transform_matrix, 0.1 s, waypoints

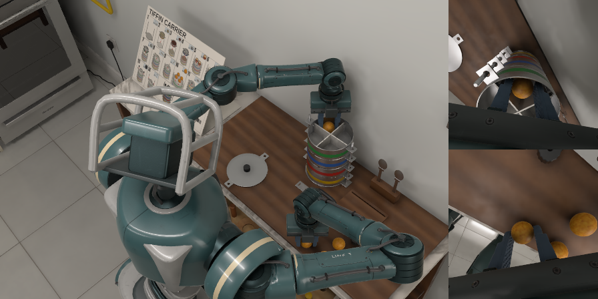R 329 -135 38, 0 0 -100, 70 -71 0, 35. L 602 30 187, 0 -1 -100, 71 -70 1, 34. Base. Camera -217 -587 1378, 36 51 -78, 74 -67 -10
right matrix: 0.709 0.705 0.003 0.329 0.705 -0.709 0.002 -0.135 0.003 0.000 -1.000 0.038; gripper: 0.035
left matrix: 0.705 0.709 -0.003 0.602 0.709 -0.705 -0.011 0.030 -0.010 0.005 -1.000 0.187; gripper: 0.034
base: 0.000 0.000 0.000

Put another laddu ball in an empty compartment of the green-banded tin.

right matrix: 0.711 0.703 0.005 0.329 0.703 -0.711 0.000 -0.135 0.004 0.004 -1.000 0.038; gripper: 0.028
left matrix: 0.695 0.719 0.005 0.603 0.719 -0.695 -0.011 0.031 -0.005 0.011 -1.000 0.185; gripper: 0.028
